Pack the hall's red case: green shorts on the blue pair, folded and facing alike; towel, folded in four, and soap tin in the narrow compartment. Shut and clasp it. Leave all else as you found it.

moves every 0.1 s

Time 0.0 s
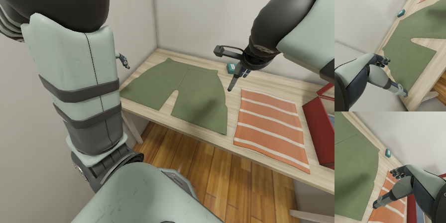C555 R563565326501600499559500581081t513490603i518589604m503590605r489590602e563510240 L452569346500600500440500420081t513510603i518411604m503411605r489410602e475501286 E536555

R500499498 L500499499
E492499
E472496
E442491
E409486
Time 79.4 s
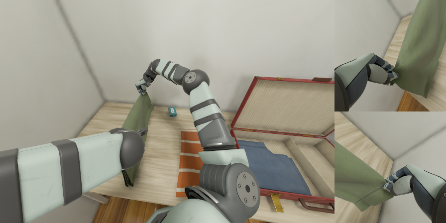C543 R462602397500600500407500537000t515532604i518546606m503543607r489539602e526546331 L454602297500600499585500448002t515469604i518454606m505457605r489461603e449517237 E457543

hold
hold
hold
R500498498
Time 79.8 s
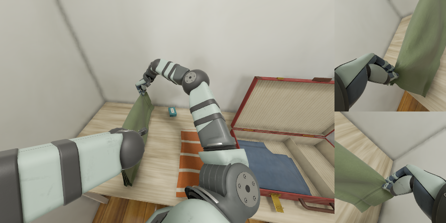C543 R462602397500600500407500537000t515532604i518546606m503543607r489539602e526546331 L454602297500600499585500448002t515469604i518454606m505457605r489461603e449517236 E457543

hold
hold
hold
hold
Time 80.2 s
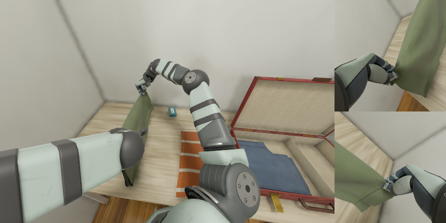C543 R462602397500600500407500537000t515532604i518546606m503543607r489539602e526546331 L454602297500600499585500448002t515469604i518454606m505457605r489461603e449517236 E457543

hold
hold
hold
hold
hold
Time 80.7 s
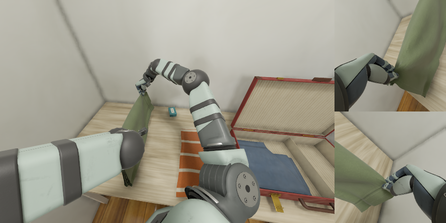C543 R462602397500600500407500537000t515532604i518546606m503543607r489539602e526546331 L454602297500600499585500448002t515469604i518454606m505457605r489461603e449517236 E457543

hold
R496502499501500502500 L495502499
R491505499502500504500 L490506499
R489508499502500505500 L488508499
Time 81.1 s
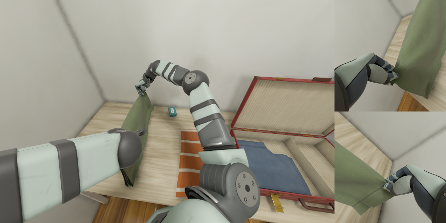C543 R460603398498600501407497536000t515532604i518546607m503543607r489539602e526547332 L452603297500600500585500448002t515469604i518454606m505457605r489461603e447518237 E457543

R489508499502501505500 L488509499
R489512499502501505500 L488512499
R490515499502500505500 L489516499
R490518499502500506500 L489518499
